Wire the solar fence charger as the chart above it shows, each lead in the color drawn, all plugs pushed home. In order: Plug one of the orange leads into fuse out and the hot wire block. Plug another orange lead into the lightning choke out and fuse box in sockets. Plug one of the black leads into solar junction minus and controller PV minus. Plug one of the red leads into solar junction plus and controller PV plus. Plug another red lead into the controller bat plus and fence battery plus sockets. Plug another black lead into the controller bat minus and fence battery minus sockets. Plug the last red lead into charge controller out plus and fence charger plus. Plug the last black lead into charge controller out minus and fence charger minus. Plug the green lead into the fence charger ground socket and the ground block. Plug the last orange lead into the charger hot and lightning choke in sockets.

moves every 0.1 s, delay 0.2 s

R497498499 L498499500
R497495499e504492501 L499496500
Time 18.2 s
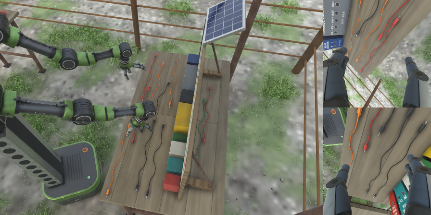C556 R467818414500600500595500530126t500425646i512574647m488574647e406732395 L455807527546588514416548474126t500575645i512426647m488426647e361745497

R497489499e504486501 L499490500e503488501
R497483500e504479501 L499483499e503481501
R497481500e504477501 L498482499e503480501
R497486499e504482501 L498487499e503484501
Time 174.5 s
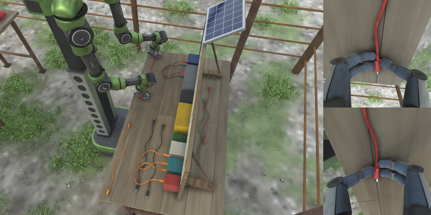C556 R467855508504600499598496480009t500486628i512510631m488512631e412764469 L488855618504600500402504520008t500515628i512490631m488488631e434764577

Rt500508497i500494496m500492496 Lt500492497i500506496m500508496
Rt500511495i500491495m500490495 Lt500489495i500509495m500510495
hold
hold
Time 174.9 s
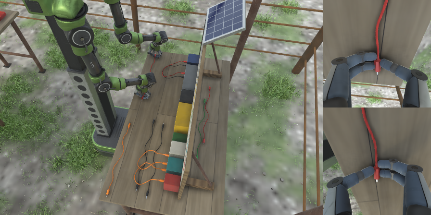C556 R467855508504600499598496480006t500487626i512509630m488511630e412764469 L488855618504600499402504520006t500513627i512491630m488490630e434764577

R499496500t500508496i500493496m500492496 L499496499i500507496m500508496
R499488500t500508497i500493497 L499488498t500492496
R500476503 L498476496
R500468506t500507497m500492497 L498468494t500493497i500506497m500508496
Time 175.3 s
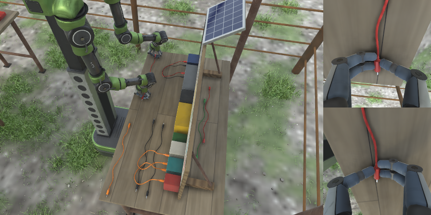C556 R467853508504600499598496480006t500487627i512509630m488511630e412764468 L488853617504600499402504520006t500513627i512491630m488490630e433764576

R500469507i500493496 L496469492
R500475506 L497474492
R500484503 L498484495
R500491502 L499491497
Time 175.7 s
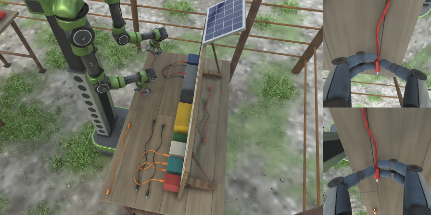C556 R467844511504600499598496480006t500487627i512509630m488511631e409764467 L487844615504600499402504520006t500513627i512491630m488490630e429764574

hold
hold
hold
hold
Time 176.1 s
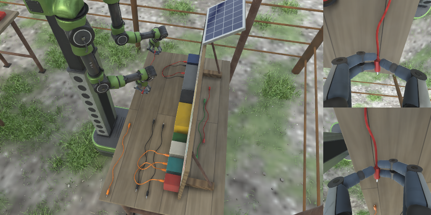C556 R468842511504600499598496480006t500487627i512509630m488511631e409764467 L487842615504600499402504520006t500513627i512491630m488490630e428764573

R503494493501494496500 L505492487502507498500
R508489487502488491500 L511485475504514496500
R511485482503484488500 L516480465506520495500
R511484481503483487500 L517480463506521495500
R511484480503483487500 L518481463506522495500
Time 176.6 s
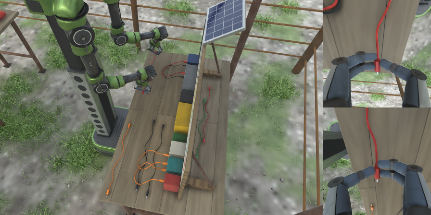C556 R470839508512599502599489491006t500487627i512509630m488511631e406764466 L491838608507600503406506533006t500513627i512491630m488490630e424764572

R512484481502483487500 L518483463505522496500
R514486481502483488500 L517486463504522498500
R515487481501482489500 L516490463503522500500
R516490479500481491500 L516495463503523502500
